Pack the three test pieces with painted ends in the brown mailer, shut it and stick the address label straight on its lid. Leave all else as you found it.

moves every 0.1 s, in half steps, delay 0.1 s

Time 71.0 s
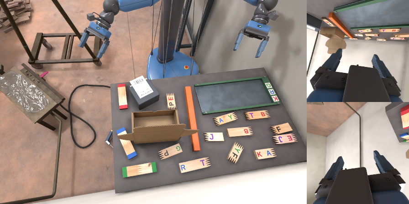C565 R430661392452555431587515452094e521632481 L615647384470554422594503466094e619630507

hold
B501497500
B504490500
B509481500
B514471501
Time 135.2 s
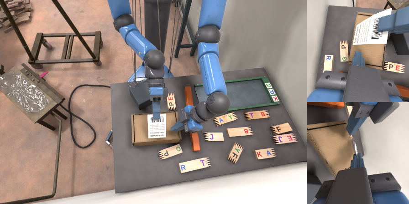C565 R512662308506562422504421438000e472643423 L531674300448584484490512599000e564629389

R500498500
R500500500
R501512502500498500500
R500526504500496500500
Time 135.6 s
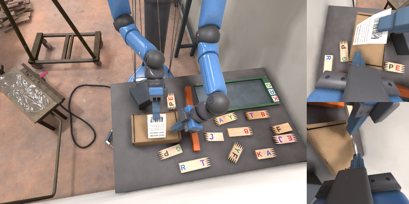C565 R512662308506562422504421438000e471643423 L531674300448584484490512599000e564629389

R498536514
R497540521500498500500
R497540523
R499542522 L498500501
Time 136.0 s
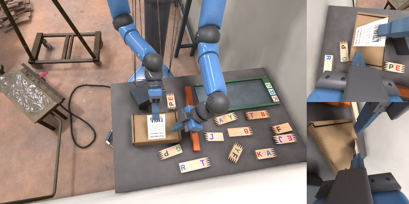C565 R511670311507562422506421438000e469645428 L531674300448584484490512599000e564629389

R499542518 L488502497
R500540513 L472506495
R499532507 L452512491502498499500
R499524503500500500510 L437514487500496500500
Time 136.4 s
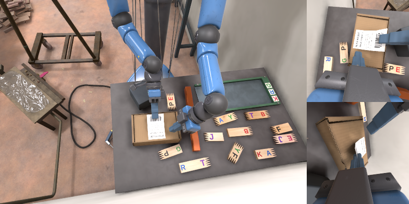C565 R511679314507562422506421439000e468645430 L526675299448584484490512599000e562627388

R500512500500500500509 L434514486
R501504502 L442516489500498500500
L464518492
L483522497
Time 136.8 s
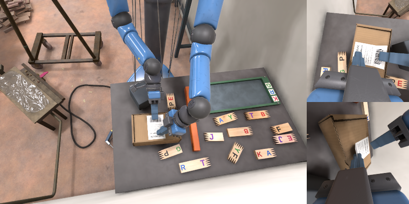C565 R511682314507561421506421439006e468645431 L513679296448584484488512599000e556624384

L495522498
R500498500 L500520500
L500510500
L501508502
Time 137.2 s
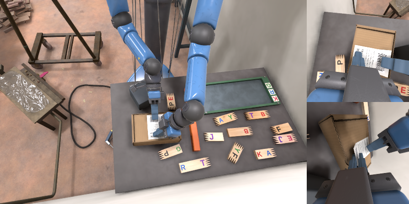C565 R511682315507562422506421439009e468645431 L512682296448584483488512599000e556623383

hold
hold
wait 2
R501502497
hold
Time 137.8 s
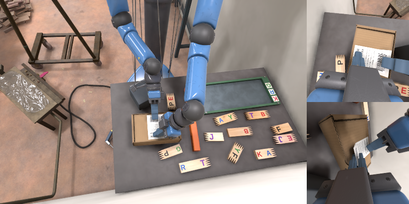C565 R511682315507562422506421439009e468645430 L512682296448584483488512598000e556623384

hold
hold
R499490512
R496478526 L501506502
R495470537 L501496502
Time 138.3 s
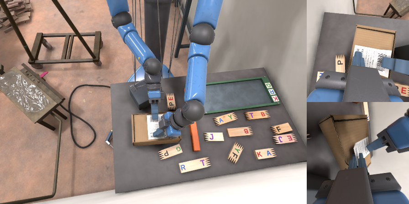C565 R511680317507562422506421438009e467646433 L512682296448584483488512598000e556623384

R490464542500500500540 L502486504
R472464544500500500540 L499480512
R452464544500500500540 L497486523
R434462543500500500540 L497492537
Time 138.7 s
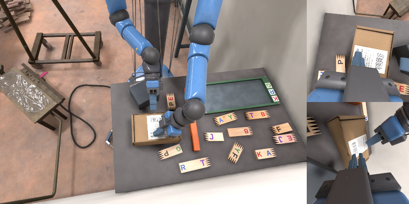C565 R506673326508562422506421438014e461647442 L512680297448584484488512599000e556626387

R422460542500500500539 L497498546
R425464538 L496506535
R432468535 L498514519
R444474528 L500520504
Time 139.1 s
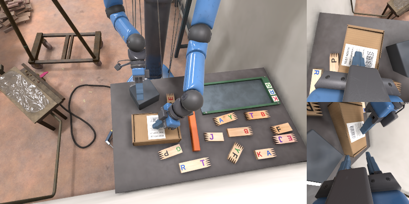C565 R490665335508562422506421438049e456647454 L511680305448584483488512598000e557631394

R456480520 L500522500
R471486513 L501512497
R482490508
R490496502 L500496500
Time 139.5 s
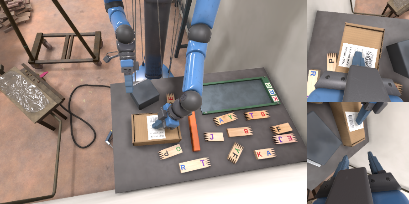C565 R482660339508562422506421438060e455646459 L511683305448584483488512599000e557631393

L501486502
L500482509
L499486522
L497492537
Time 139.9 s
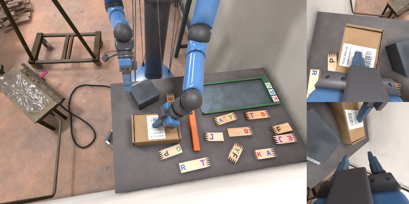C565 R481660339508562422506422438060e455646459 L511680307448584484488512599000e557633396

L495498546
L496506535
L499514516
L500518504
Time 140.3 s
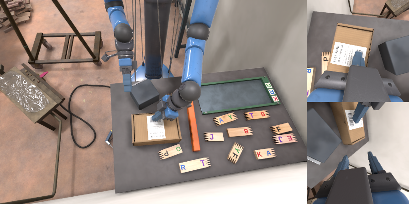C565 R481660339508562422506421438060e455646459 L510681315448584483488512599000e558636402

L500520500
L500514500
hold
hold
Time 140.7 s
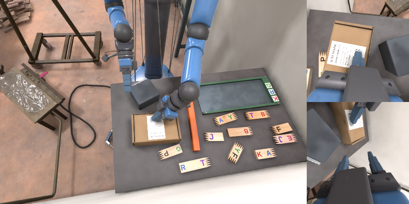C565 R481660339508562422506421438060e455646459 L510683315448584483488512598000e558636402

hold
L501492502
L501476502
R500498500 L507462506
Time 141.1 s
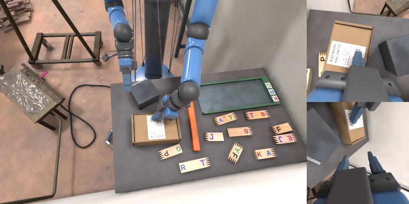C565 R481660339508562422506421438060e455646459 L510682315448584483488512599000e558637403

L517458514500500500540
L535462528500500500540
L551466539500500500540
L561466547500500500540
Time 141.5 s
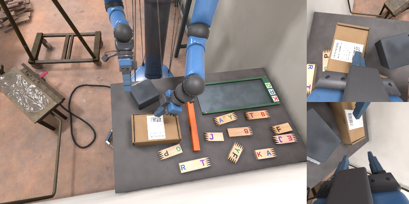C565 R481660339508562422506421438060e455646459 L515673319448584483488512598000e561639408

L567464551500500500540
L567464551500500500540
L562466549502500499535
L548474538
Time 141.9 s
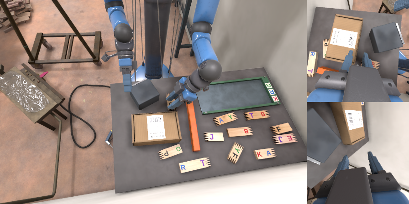C565 R481660339508562422506421438060e455646459 L530666330448584483487513598047e565643417

L531482525
L517492512
hold
hold
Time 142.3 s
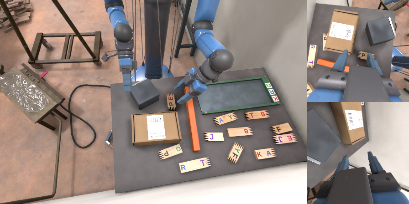C565 R481660339508562422506421438060e455646459 L536662335449584483487512598060e567643419

hold
hold
hold
hold
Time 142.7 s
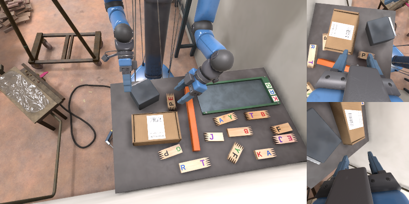C565 R481660339508562422506421438060e455646459 L536663335449584483487512599060e567643419

hold
hold
hold
hold
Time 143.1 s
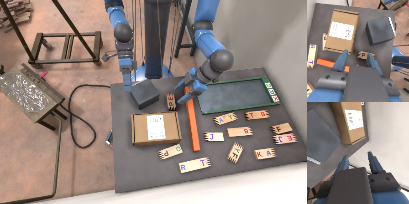C565 R481660339508562422506421438060e455646459 L536663335449584483487512599060e567643419

hold
hold
hold
hold
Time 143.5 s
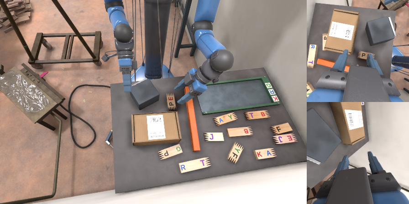C565 R481660339508562422506421438060e455646459 L536663335449584483487512599060e567643419

done
